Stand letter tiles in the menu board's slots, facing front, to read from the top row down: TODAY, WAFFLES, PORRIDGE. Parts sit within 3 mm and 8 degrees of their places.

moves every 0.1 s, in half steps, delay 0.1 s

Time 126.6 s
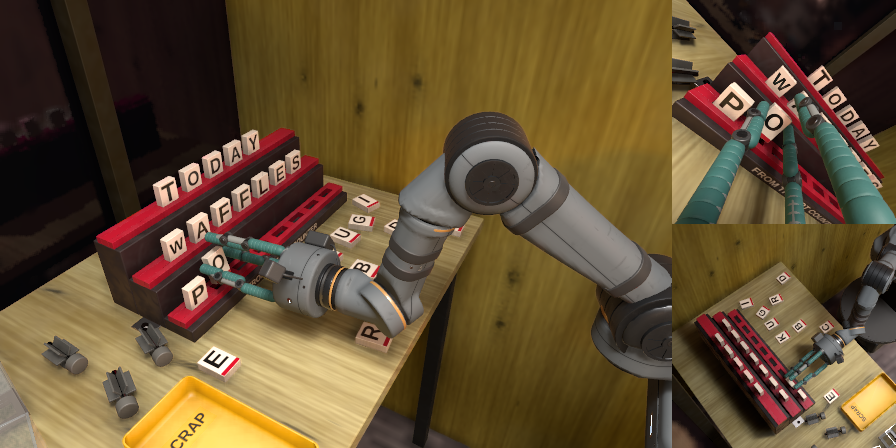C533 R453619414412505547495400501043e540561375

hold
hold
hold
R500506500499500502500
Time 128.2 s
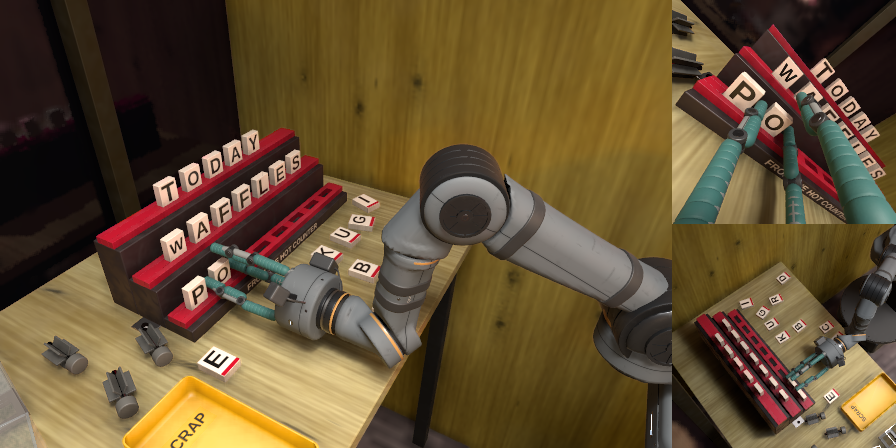C533 R454624413413500549501400500049e535568374

R508496495497500493500
R522488488490500482500
R531482482486496474500
R531480484482490472500
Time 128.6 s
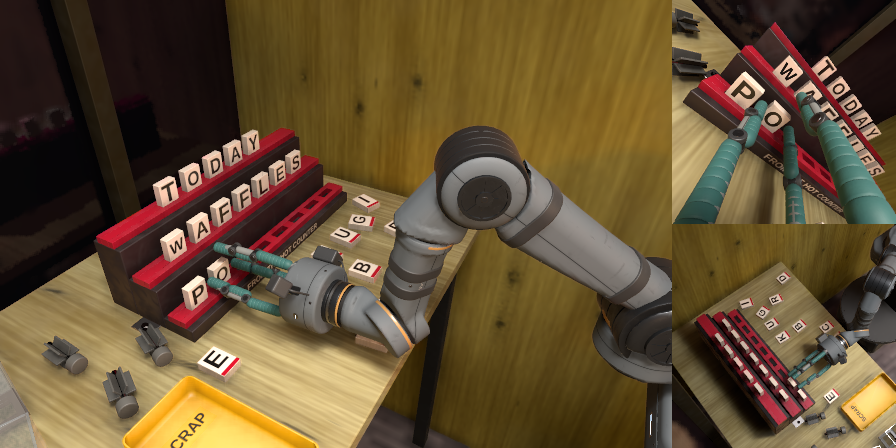C533 R457622411413510549492400505049e539562373

R534484488481484474500
R544484483481482474500
R554488478481484471500
R560492477481486471500
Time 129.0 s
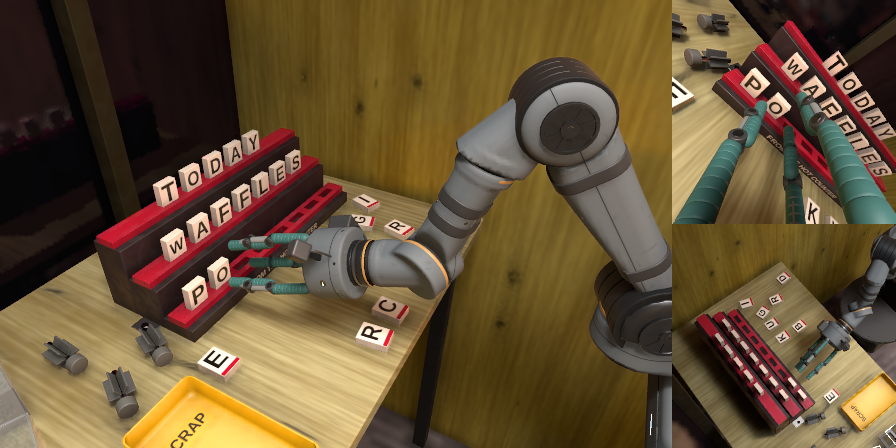C533 R466619408413534536471406517049e557545376

R561498479479488470500
R562502480479490470500
R565504480479492470500
R566508478480492468500
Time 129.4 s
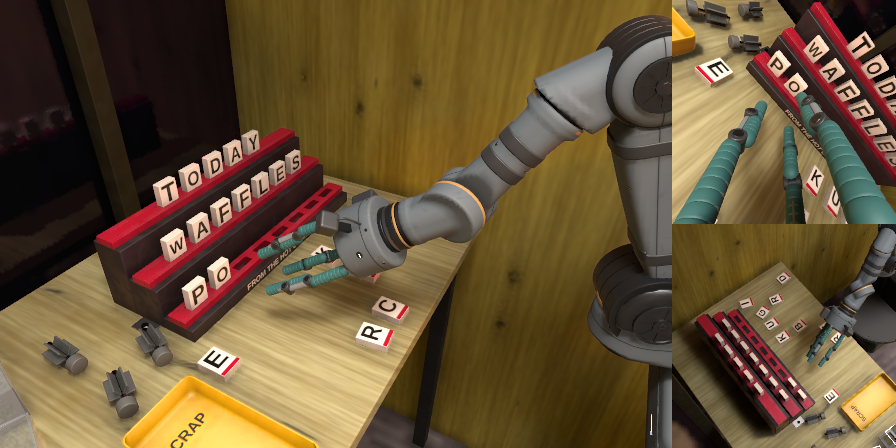C533 R480618403421557522449418527049e577535378

R565510480483494468500
R565514480484498466500
R564518477488500464500e522496495
R562522478490500463500e507498493
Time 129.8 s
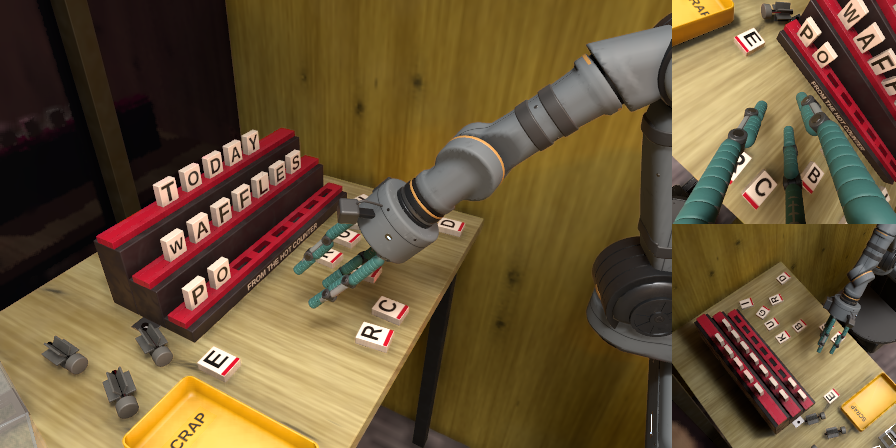C533 R495621398437577511430437535049e589532379

R556526483492502464500
R550532482493502462500
R539534484496502462500
R523534491498502463500
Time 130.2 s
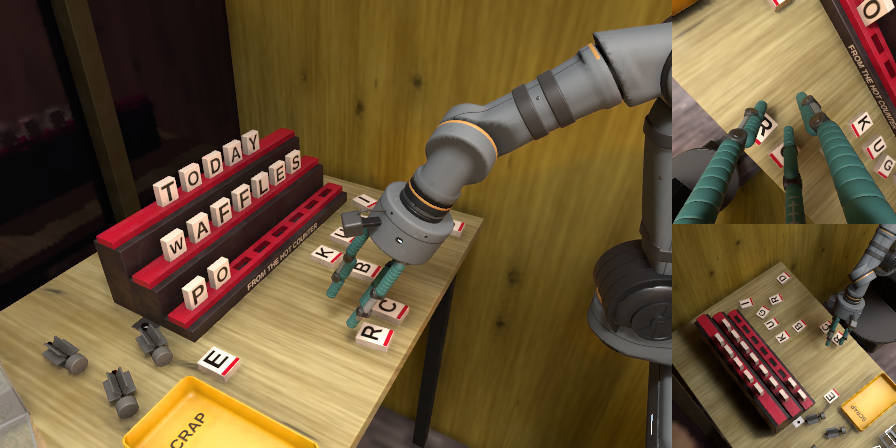C533 R508627394461592507416461538049e589532377

R510528495499500468500
R504520498500500474500
R501510498499500483500
R498504499500500493500
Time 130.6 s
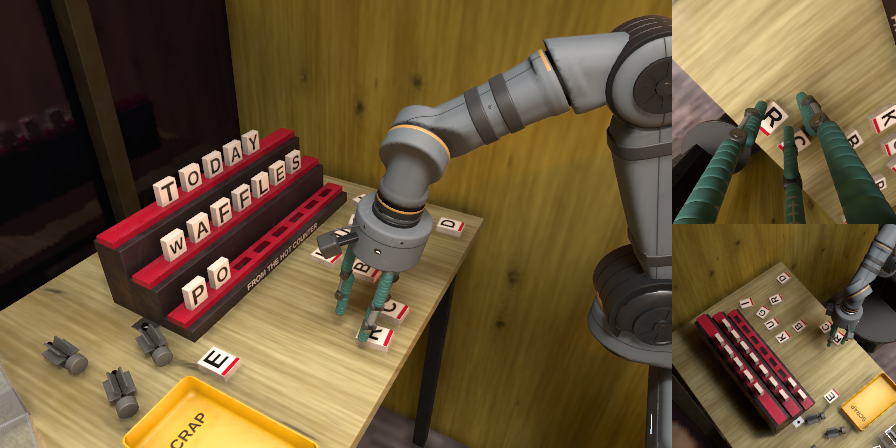C533 R510632393480598507410479538049e577535377

hold
hold
R500514500500500500505
R501526498
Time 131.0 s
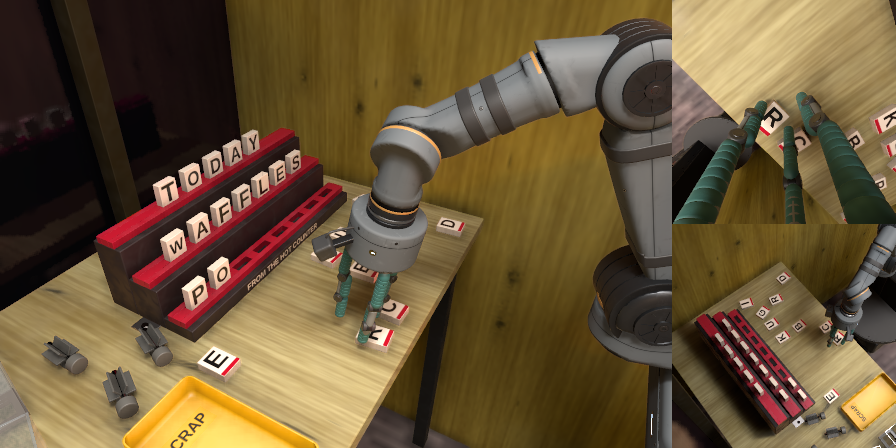C533 R510633393484598507409482538049e575536377

R500526500
R500516500
hold
hold
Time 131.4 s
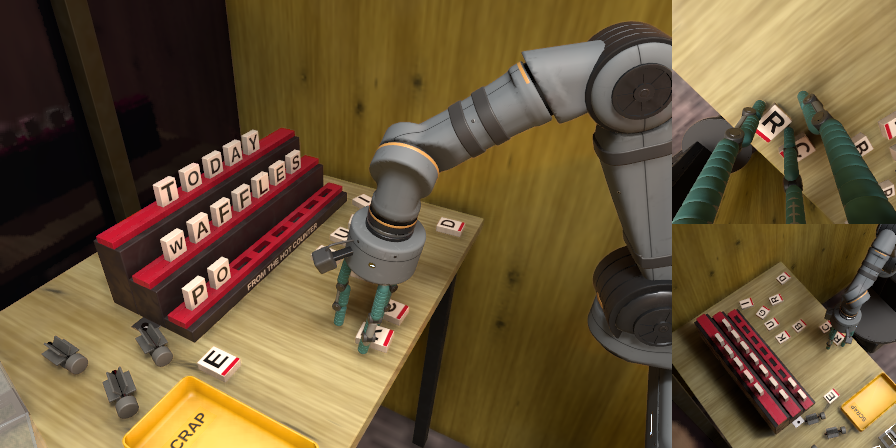C533 R510637393484599507409483538054e573536378

R498500499
hold
R500500500500500500487
hold
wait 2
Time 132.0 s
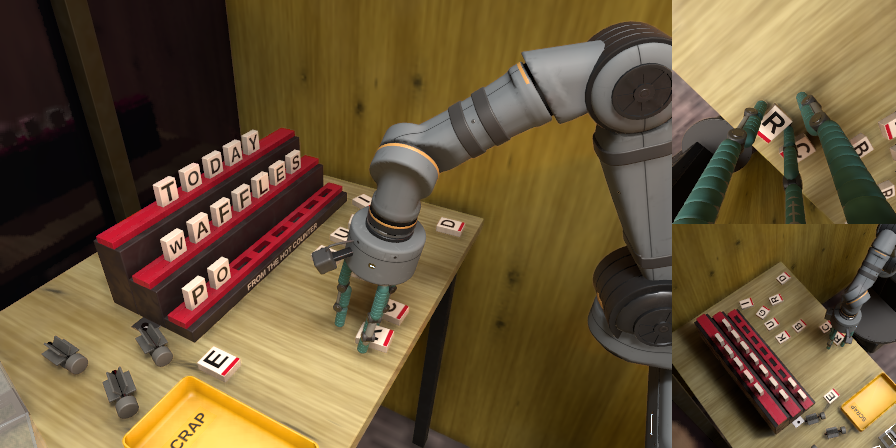C533 R510637392484598507409483538047e572536378

R500498500501500503500
R500488500501500510500
R499476502501500520500
R488462511505500529500
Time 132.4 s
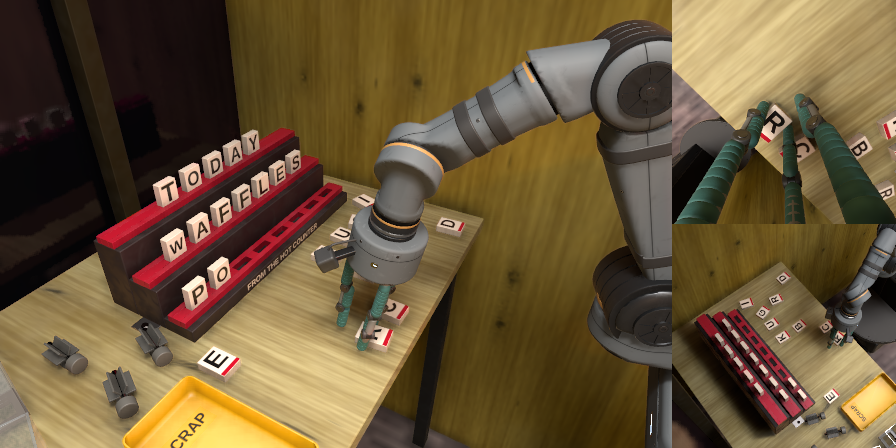C533 R510636392481598507410479538043e575536377

R473452520506498535500
R460454529505498537500
R451460535506498535500
R445466538509498534500
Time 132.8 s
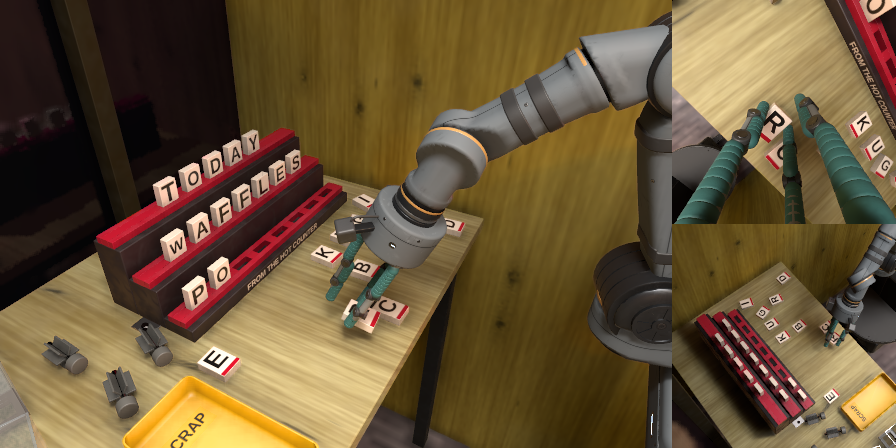C533 R504627397457589510418456536043e587533377

R443470537511500535500
R442474539512500534500
R442478539513500535500
R439482539515502533500
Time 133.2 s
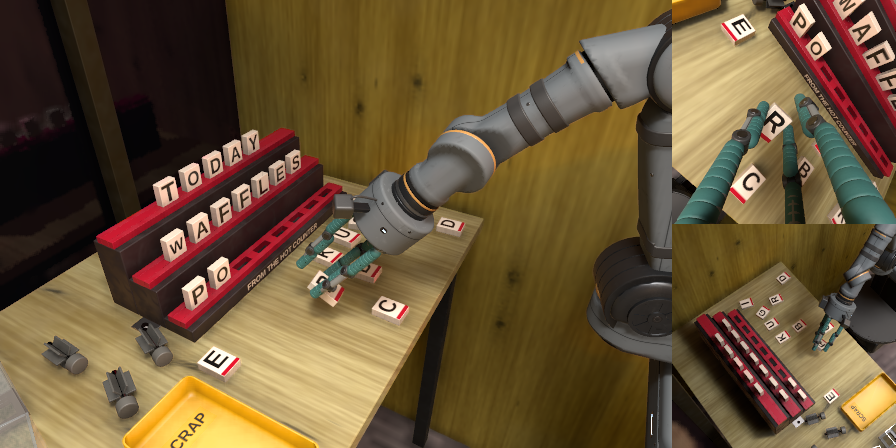C533 R494621404437576516430436532043e587533380

R439482539516504534500
R439484539517504532500
R440490538518506531500
R440494538518508531500
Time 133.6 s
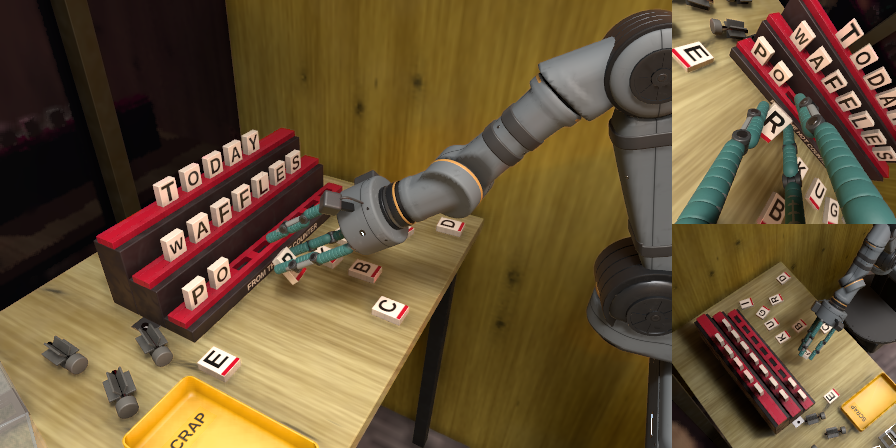C533 R479616414420553526452416523043e578535383

R439496537520510532500
R444502535520510532500
R453510529518512531500
R463516521517512532500
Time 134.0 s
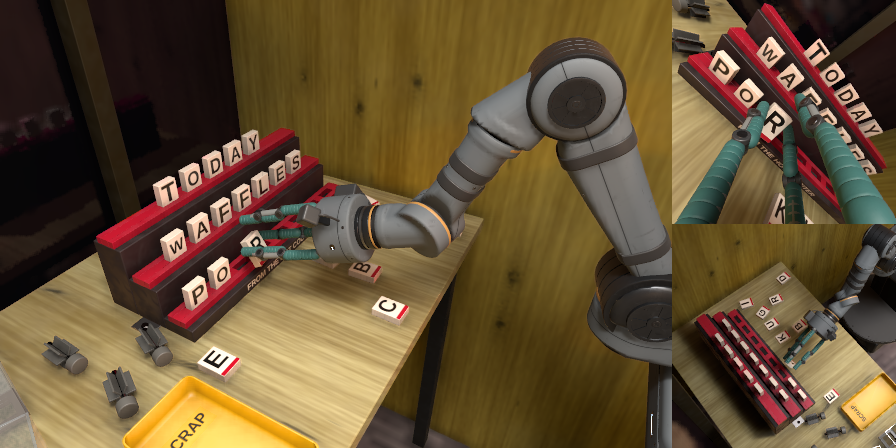C533 R466615423412529538474404513043e561543386

R474520514517512530500
R487518506513512525500
R496512500510508518500
R498506496507504512500
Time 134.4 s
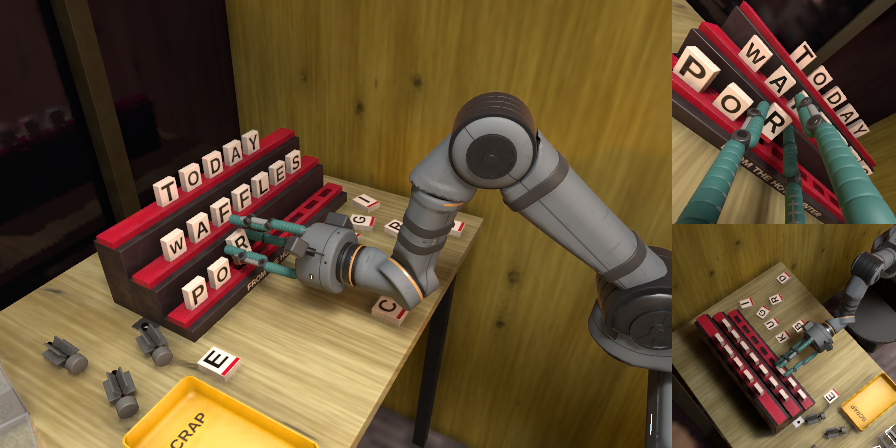C533 R460619427412505548495400502043e543559386

R499502502
hold
hold
R501504498498500499500
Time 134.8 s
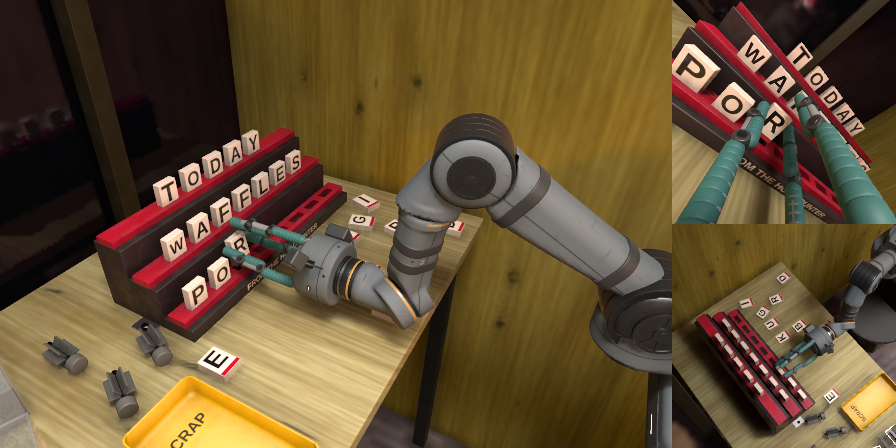C533 R460619426413499549500400499043e540563385

R501510498497500501500
R501514498
R501516498
R504516498
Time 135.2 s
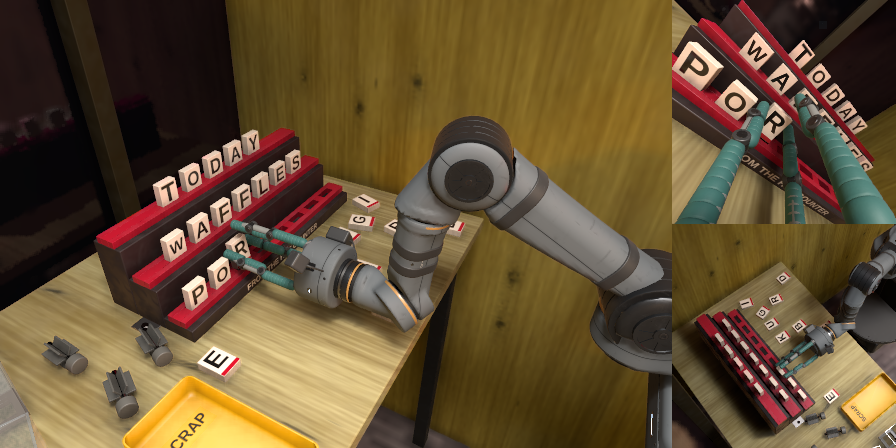C533 R460621426413500549501400501043e539564385

R508514495
R507510497
hold
R503504499
